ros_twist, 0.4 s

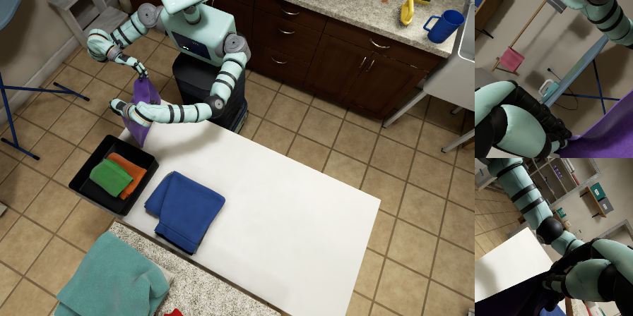R 423 -66 1076, 13 44 -89, -7 90 44, 0, tips 18 49 102, 18 60 105, 4 33 102. L 610 -46 1086, 4 -47 -88, 0 88 -47, 0, tips 11 -35 103, 18 -36 103, 3 -39 106. Base. Camera 912 630 2014, -34 -16 -93, -45 89 1

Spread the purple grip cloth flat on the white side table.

right_twist: {linear: {x: -0.007, y: 0.028, z: 0.112}, angular: {x: -0.15, y: -0.07, z: -0.12}}
right_gripper: {position: 0.000}
right_thumb: {thumb_x: 0.000, thumb_y: 0.000, thumb_z: 0.000}
right_index: {index_x: 0.000, index_y: 0.000, index_z: 0.000}
right_middle: {middle_x: 0.000, middle_y: 0.000, middle_z: 0.000}
left_twist: {linear: {x: 0.006, y: 0.014, z: 0.112}, angular: {x: -0.19, y: -0.04, z: 0.03}}
left_gripper: {position: 0.000}
left_thumb: {thumb_x: 0.000, thumb_y: 0.000, thumb_z: 0.000}
left_index: {index_x: 0.000, index_y: 0.000, index_z: 0.000}
left_middle: {middle_x: 0.000, middle_y: 0.000, middle_z: 0.000}
cmd_vel: {linear: {x: 0.000, y: 0.000}, angular: {z: 0.000}}
